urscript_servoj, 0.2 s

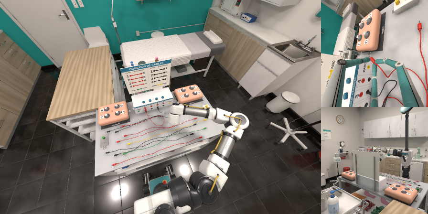R joints 114 58 -105 121 -133 89 96, 630 -320 135, 65 -40 -64, -55 34 -76, 14, tips 0 -22 199, 8 5 200, -8 5 200. Torso joints 258. Base. Camera 150 -28 969, 53 -15 -84, -27 -96 0
servoj([1.9826, 1.0068, -1.8330, 2.1039, -2.3183, 1.5589, 1.6702])
rq_move(235)
set_thumb([0.000, -0.022, 0.199])
set_index([0.008, 0.005, 0.200])
set_middle([-0.008, 0.005, 0.200])
set_torso([0.258])
set_base([0.000, 0.000, 0.0000])

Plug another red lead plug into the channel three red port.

servoj([1.9714, 1.0028, -1.8130, 2.1283, -2.3219, 1.4086, 1.5446])
rq_move(255)
set_thumb([0.000, -0.023, 0.199])
set_index([-0.002, 0.003, 0.197])
set_middle([0.002, 0.004, 0.197])
